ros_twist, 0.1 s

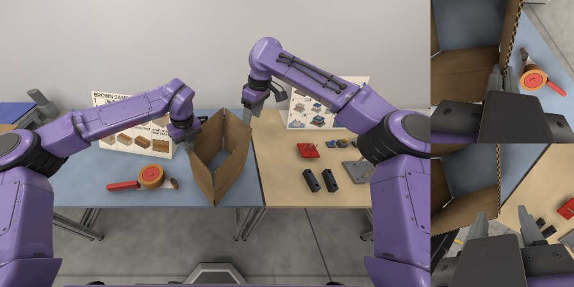R 592 -132 313, 0 0 -100, 72 -70 0, 51. L 495 94 248, -2 -2 -100, -59 81 -1, 7. Base. Head 0 49. Camera 128 0 694, 66 0 -75, 0 -100 0

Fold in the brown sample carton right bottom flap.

right_twist: {linear: {x: 0.088, y: 0.119, z: -0.075}, angular: {x: 0.00, y: 0.00, z: -0.57}}
right_gripper: {position: 0.051}
left_twist: {linear: {x: 0.000, y: 0.000, z: 0.000}, angular: {x: 0.00, y: 0.00, z: 0.00}}
left_gripper: {position: 0.000}
cmd_vel: {linear: {x: 0.000, y: 0.000}, angular: {z: 0.00}}
head: {pan: 0.00, tilt: 0.00}
